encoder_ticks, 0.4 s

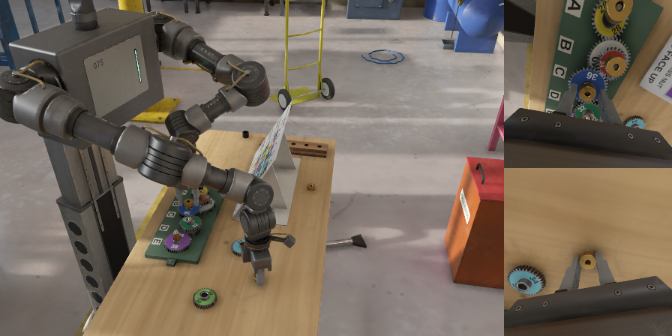R joints 75 -7 -126 40 -56 15 -75, 600 -80 15, -1 0 -100, 66 -75 0, 28. L joints 80 -5 -121 121 -69 -24 148, 285 42 80, 1 0 -100, 91 40 0, 39. Torso joints 926. Base. Camera 1032 -856 988, -41 72 -56, 88 48 -2
2902,1974,615,2503,1414,2217,1190,28,2953,1990,675,3421,1260,1773,3733,39,926,0,0,2048

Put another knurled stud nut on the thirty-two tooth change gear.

2901,1974,615,2503,1414,2217,1190,1,2941,1995,686,3419,1244,1771,3918,39,926,0,0,2048
